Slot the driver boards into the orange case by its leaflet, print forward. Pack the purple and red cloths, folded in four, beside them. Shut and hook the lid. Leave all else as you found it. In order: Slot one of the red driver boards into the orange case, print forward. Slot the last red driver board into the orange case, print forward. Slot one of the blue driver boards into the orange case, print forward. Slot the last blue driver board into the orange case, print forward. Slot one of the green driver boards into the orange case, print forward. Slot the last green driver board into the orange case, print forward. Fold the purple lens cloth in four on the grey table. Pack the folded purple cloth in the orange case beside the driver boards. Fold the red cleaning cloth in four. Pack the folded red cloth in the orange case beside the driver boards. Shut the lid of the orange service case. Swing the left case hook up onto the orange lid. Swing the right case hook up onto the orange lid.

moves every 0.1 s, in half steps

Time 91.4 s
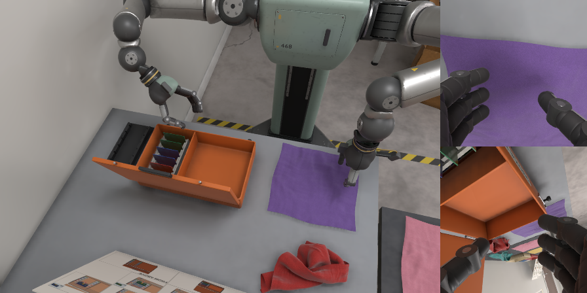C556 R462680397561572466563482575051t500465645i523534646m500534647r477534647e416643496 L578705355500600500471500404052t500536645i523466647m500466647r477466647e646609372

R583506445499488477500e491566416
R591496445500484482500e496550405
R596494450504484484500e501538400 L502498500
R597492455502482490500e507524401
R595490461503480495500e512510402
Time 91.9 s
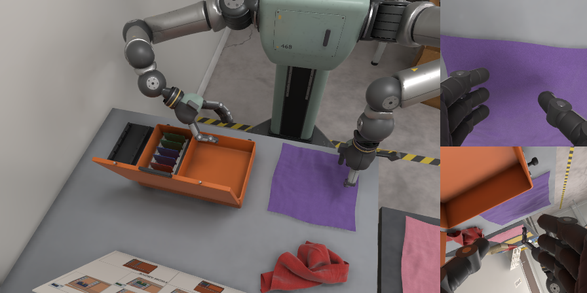C556 R487680384575563479547472583052t500465645i523534646m500534647r477534647e416655472 L578705355500600500471500404052t500536645i523466647m500466647r477466647e646609372

R592490468504482499500e515498401
R590488474503480503500e520488404
R583490480503482505500e522482413
R577492485504484507500e525474420
R568494491504486509500e525470428
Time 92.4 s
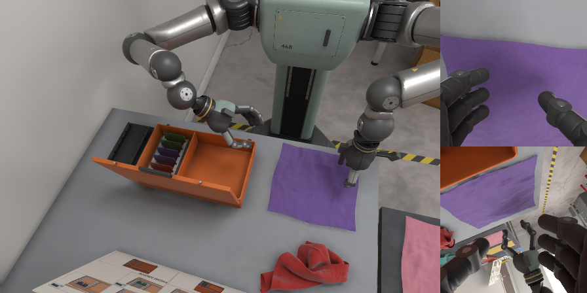C556 R509678378574567495534470589052t500465645i523534646m500534647r477534647e421652447 L578705355500600500471500404052t500536645i523466647m500466647r477466647e646609372

R561494494502486511500e527468436
R552496496502488511500e526468442
R544498498502490511500e525470453
R535498498502492511500e524472458
R527500500502494511500e518476465
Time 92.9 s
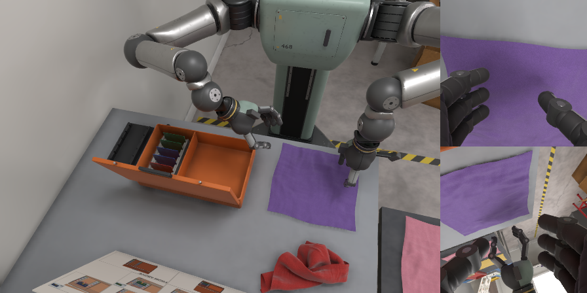C556 R521677377567574503528471591052t500465645i523534646m500534647r477534647e428643433 L578705355500600500471500404052t500536645i523466647m500466647r477466647e646609372

R522498501500494508500e517478473
R516498502499496506500e512484482
R508498502
hold
hold
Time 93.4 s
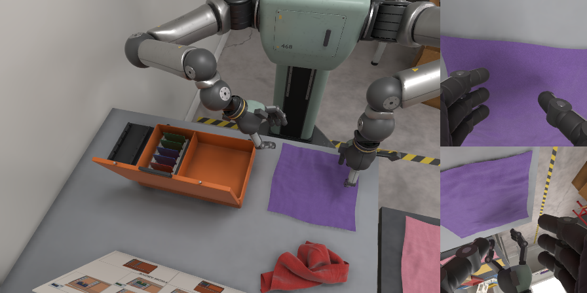C556 R523678377564577504527472592052t500465645i523534646m500534647r477534647e430640430 L578705355500600500471500404052t500536645i523466647m500466647r477466647e646609372

R502502500499500504500
R504508499500498508500e509480488
R509516496499498512500e516464485
R512522493498498518500e520462478
R514528493497498522500e534458469
